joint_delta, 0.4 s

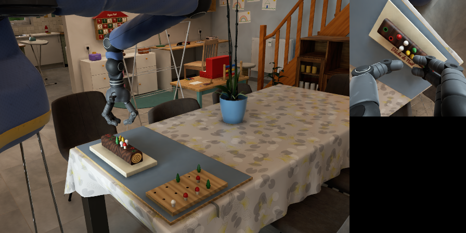R joints 87 21 -110 99 -69 -7 70, 717 -13 181, 2 0 -100, -13 99 0, 20, tips 0 -22 158, 15 20 160, -15 20 160. Torso joints 894. Camera -398 -737 670, 87 36 -34, 37 -93 -4

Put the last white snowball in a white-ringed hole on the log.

R508600484631494462528499t500499500i500500500m500500500 T499
